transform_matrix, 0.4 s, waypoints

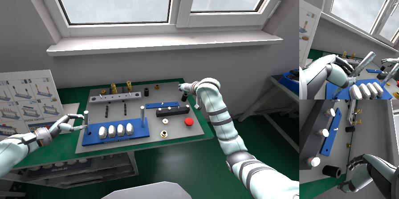R 576 -304 87, 42 -45 -79, 72 69 0, 46, tips 13 10 105, 20 69 105, 5 69 105. L 423 196 124, 0 -93 -38, -100 0 0, 10, tips 13 -26 104, 20 -49 105, 5 -50 105. Base. Head -9 41. Camera 149 -13 551, 64 -12 -75, -16 -99 2
right matrix: -0.545 0.724 0.422 0.576 0.569 0.689 -0.448 -0.304 -0.616 -0.004 -0.788 0.087; gripper: 0.046; thumb: 0.013 0.010 0.105; index: 0.020 0.069 0.105; middle: 0.005 0.069 0.105
left matrix: 0.000 -1.000 0.001 0.423 -0.376 -0.001 -0.927 0.196 0.927 0.000 -0.376 0.124; gripper: 0.010; thumb: 0.013 -0.026 0.104; index: 0.020 -0.049 0.105; middle: 0.005 -0.050 0.105
base: 0.000 0.000 0.000
head: -0.161 0.715

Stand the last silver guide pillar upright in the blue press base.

right matrix: -0.545 0.724 0.422 0.576 0.569 0.689 -0.448 -0.304 -0.615 -0.004 -0.788 0.087; middle: 0.005 0.068 0.105
left matrix: 0.024 -1.000 0.000 0.425 -0.361 -0.009 -0.933 0.196 0.932 0.022 -0.361 0.119; gripper: 0.000; thumb: 0.015 -0.043 0.098; index: 0.018 -0.040 0.102; middle: 0.005 -0.042 0.101
